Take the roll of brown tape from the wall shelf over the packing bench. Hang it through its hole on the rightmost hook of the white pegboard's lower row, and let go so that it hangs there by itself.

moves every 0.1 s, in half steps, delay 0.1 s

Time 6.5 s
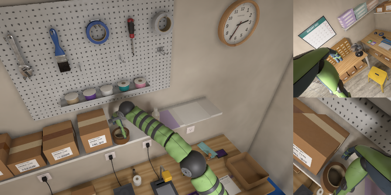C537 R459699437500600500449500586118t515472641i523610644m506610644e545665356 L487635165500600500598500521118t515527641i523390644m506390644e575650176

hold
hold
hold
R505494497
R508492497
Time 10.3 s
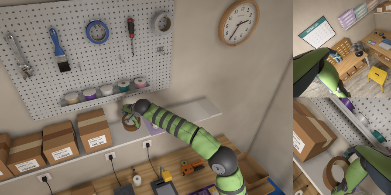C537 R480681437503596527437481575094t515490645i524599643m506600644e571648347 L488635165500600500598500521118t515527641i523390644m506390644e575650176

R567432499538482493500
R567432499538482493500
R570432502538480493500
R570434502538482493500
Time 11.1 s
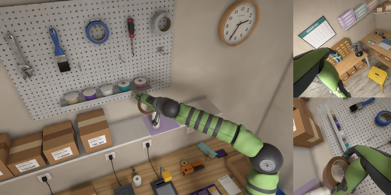C537 R503655441500572569420459543094t516490645i524599643m506600644e606644345 L488635165500600500598500521118t515527641i523390644m506390644e575650176

R569436509538482493500
R566434509538482493500
R566432512538482493500
R565434513538482493500
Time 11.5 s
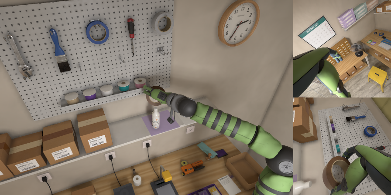C537 R515643443494554584413455522094t516490645i524599643m506600644e621646344 L488636165500600500598500521118t515527641i523390644m506390644e574650176

R564432515538482493500
R561430515538482493500
R558428518538480493500
R556426521538480493500
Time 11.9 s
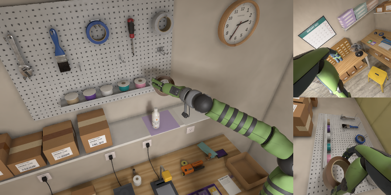C537 R527628447484530594410457498094t516490645i524599643m506600644e635652346 L488636165500600500598500521118t515527641i523390644m506390644e574650176

R552420526536482494500t501533500i497467498m500480499
R545416528534484495500
R533420529525488495500
R520428525517492496500
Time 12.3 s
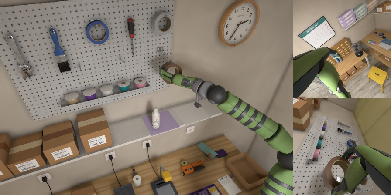C537 R534614451475512596409462481094t516490645i524599644m506600644e641661357 L488635165500600500598500521118t515527641i523390644m506390644e574650176

R509444521
R502458510
R500476503503500500500
hold
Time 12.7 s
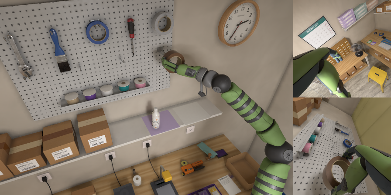C537 R536603456471506596410466475094t516490645i524599644m506600644e636665368 L488635165500600500598500521118t515527641i523390644m506390644e574650176

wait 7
Rt500532499
hold
hold
R499498507
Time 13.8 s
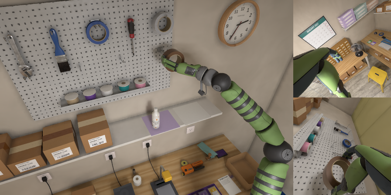C537 R536602456471505596410466474094t516490645i524599644m506600644e636665368 L488635165500600500598500521118t515527641i523390644m506390644e574650176

R496498517
R490498536502496501500
R487498552502492501500
R484498562502490501500
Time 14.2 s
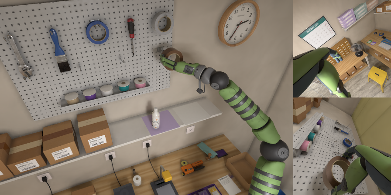C537 R534602461470504595410466473094t516491645i524599644m506600644e633666370 L488635165500600500598500521118t515527641i523390644m506390644e574650176

R481500565502492501500
R479500564
R478500563502498501500
R479500558
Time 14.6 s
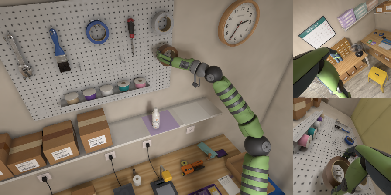C537 R529603475465504594412465469094t516491645i524599644m506600644e619672382 L488635165500600500598500521118t515527641i523390644m506390644e575650176

R481506553
R486516538
R493526523
R501530508
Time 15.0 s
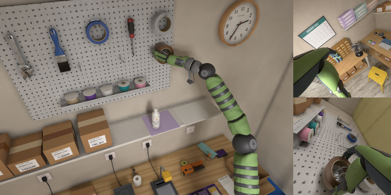C537 R526606483465503594412465469094t516491645i524599644m506600644e611675386 L487636165500600500598500521118t515527641i523390644m506390644e575650176

R504528501
R504522495e522518508
R503518497
R503512497
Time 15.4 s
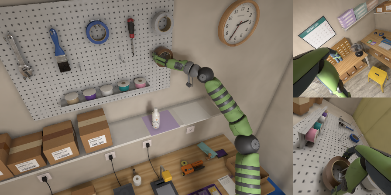C537 R526611483465503594412465469094t516491645i524599644m506600644e616678388 L488635165500600500598500521118t515527641i523390644m506390644e574651176

hold
hold
hold
hold
Rt500523501i498475499m501484499
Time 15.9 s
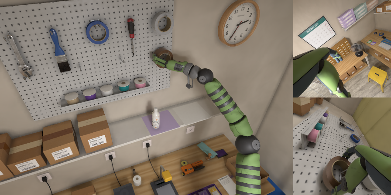C537 R526612483465503594412465469094t515491645i524599644m506600644e616678388 L488635165500600500598500521118t515527641i523390644m506390644e574651176

R504498495t500508501i499491501m500495500
Rt500499500i500501500m500501500
Rt500499501i500501500m500501500
Ri500502500m500502500
R504496495i500502500m500502500
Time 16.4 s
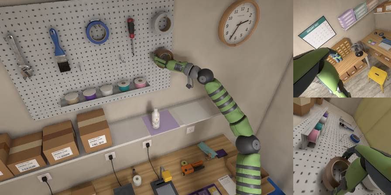C537 R526612483465503594412465469100t515487645i524601644m506602644e617678388 L488635165500600500598500521118t515527641i523390644m506390644e574651176

R506496490t501497499i500507500m500506500
R508496478t501490497i500511500m500508500
R514496465t500485495i500508500
R520498452t500489497i500503500m500503500
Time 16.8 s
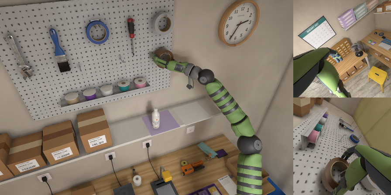C537 R527612480465503594412465469118t516478643i524612644m506610644e620678386 L488635165500600500598500521118t515527641i523390644m506390644e574651176

R528496437
R531496424
R534494414
R534496411i499499500
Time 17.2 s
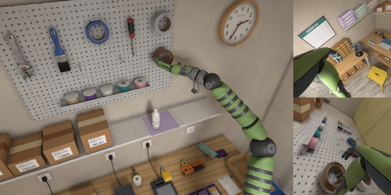C537 R532611468466503594412465469118t515472641i524611644m506611644e633674378 L488635165500600500598500521118t515527641i523390644m506390644e574651176

R532496419
R527498431
R520496449e535494472
R514496465
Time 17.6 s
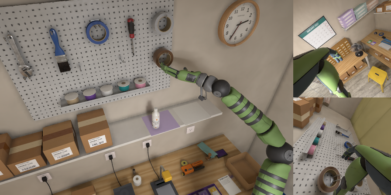C537 R537611455466503594412465469118t515473641i523610644m506611644e643671369 L488636165500600500598500521118t515527641i523390644m506390644e574651176

R508498481
hold
hold
hold
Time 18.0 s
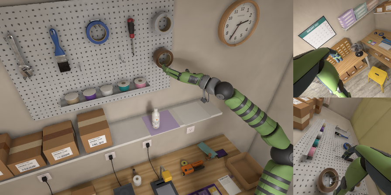C537 R538611452465503594412465469118t515473641i523610644m506611644e645671368 L488635165500600500598500521118t515527641i523390644m506390644e575650176

hold
hold
hold
hold
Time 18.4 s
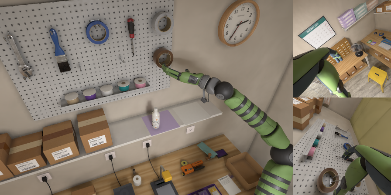C537 R538611453465503594412465469118t515473641i523610644m506611644e645671368 L488635165500600500598500521118t515527641i523390644m506390644e575650176

hold
hold
hold
hold
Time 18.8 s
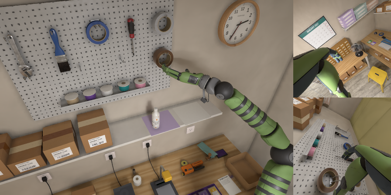C537 R538611453465503594412465469118t515473641i523610644m506611644e645671368 L488635165500600500598500521118t515527641i523390644m506390644e575650176

done
